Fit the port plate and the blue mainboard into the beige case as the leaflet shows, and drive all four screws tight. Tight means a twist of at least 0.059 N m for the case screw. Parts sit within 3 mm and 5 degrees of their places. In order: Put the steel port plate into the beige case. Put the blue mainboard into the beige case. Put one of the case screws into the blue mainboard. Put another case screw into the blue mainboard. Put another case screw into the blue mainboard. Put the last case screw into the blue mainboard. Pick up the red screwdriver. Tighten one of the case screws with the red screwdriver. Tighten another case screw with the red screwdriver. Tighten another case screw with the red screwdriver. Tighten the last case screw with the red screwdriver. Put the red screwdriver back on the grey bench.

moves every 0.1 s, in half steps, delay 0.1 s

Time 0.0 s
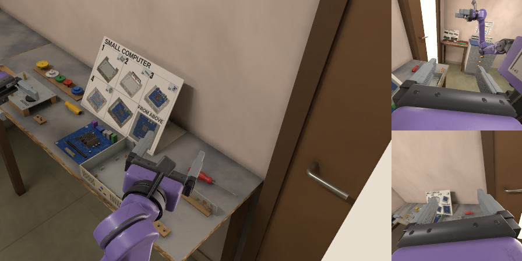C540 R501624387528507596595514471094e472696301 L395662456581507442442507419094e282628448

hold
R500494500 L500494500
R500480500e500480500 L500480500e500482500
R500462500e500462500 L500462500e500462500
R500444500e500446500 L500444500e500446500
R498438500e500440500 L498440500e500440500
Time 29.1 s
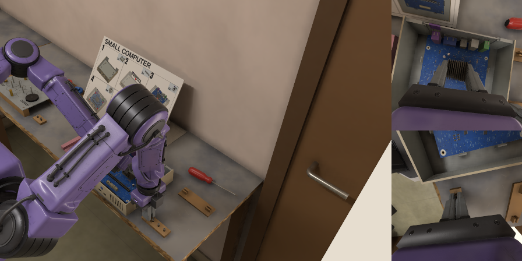C540 R483739429500600500566500575006e482609391 L465736473533586538576500435044e386647492

hold
hold
L496486498
L493460493
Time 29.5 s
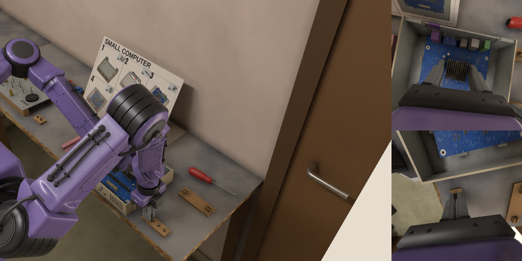C540 R483739429500600500566500575006e482609391 L466736473532587538576501435058e386647492

R500492502 L484432496
R500478502 L475412508
R498458504 L457404526
R493438505e487460465 L439406552
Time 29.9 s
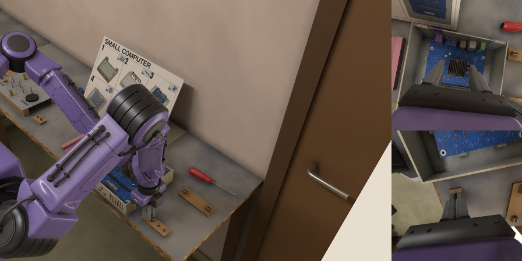C540 R483739429500600500566500575006e482609390 L464728472532587538576500434058e384642493

R481428512e479456466 L423414571500500500488
R463428525e472458477 L410426584
R442442543e466470501 L399438589
R424464559500498500500e461484530 L393448592
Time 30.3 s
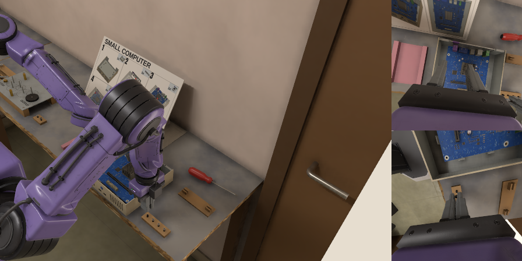C540 R480727431500600500566500575006e478602385 L452713483533586538575500434046e364631501

R420490563e461500549 L389456594
R433516552e468514557 L386462596
R452536536e479524552 L389464594
R474550520e489530547 L391464590
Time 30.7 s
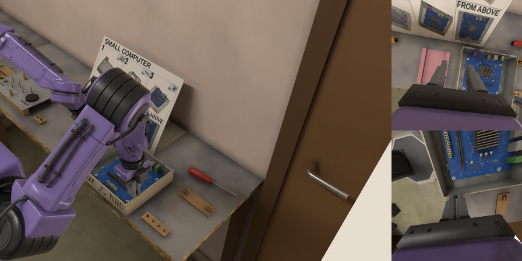C540 R470725439501600500566500575006e474601391 L437707496533586538575500434046e346629504

R489546509e497528536 L402468579
R498532502e500520524 L417472566
Re499508510 L439482548
R500504500500498500500 L463490529
